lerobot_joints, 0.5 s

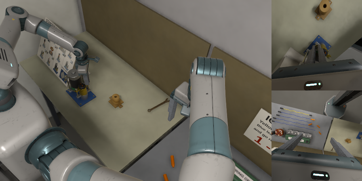R joints -6 122 26 115 -54 91 -146, 424 -428 537, 0 0 -100, 0 100 0, 128. L joints 91 53 -117 114 79 -66 -162, 523 310 125, 0 0 -100, -71 -71 -1, 12. Torso joints 882. Base. Camera 11 -585 1202, 47 45 -76, 69 -72 1
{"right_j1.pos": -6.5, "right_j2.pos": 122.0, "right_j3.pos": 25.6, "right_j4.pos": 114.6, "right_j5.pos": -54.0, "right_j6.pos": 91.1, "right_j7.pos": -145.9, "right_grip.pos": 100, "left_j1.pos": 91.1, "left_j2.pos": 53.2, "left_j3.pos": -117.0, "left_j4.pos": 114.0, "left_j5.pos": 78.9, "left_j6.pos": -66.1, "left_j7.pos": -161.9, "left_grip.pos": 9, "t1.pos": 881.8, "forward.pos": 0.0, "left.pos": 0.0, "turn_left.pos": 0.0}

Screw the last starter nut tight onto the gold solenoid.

{"right_j1.pos": -6.5, "right_j2.pos": 122.1, "right_j3.pos": 25.7, "right_j4.pos": 114.4, "right_j5.pos": -53.9, "right_j6.pos": 91.1, "right_j7.pos": -145.9, "right_grip.pos": 100, "left_j1.pos": 91.2, "left_j2.pos": 53.9, "left_j3.pos": -115.3, "left_j4.pos": 114.4, "left_j5.pos": 79.9, "left_j6.pos": -67.8, "left_j7.pos": -139.8, "left_grip.pos": 21, "t1.pos": 880.7, "forward.pos": 0.0, "left.pos": -0.1, "turn_left.pos": 0.0}
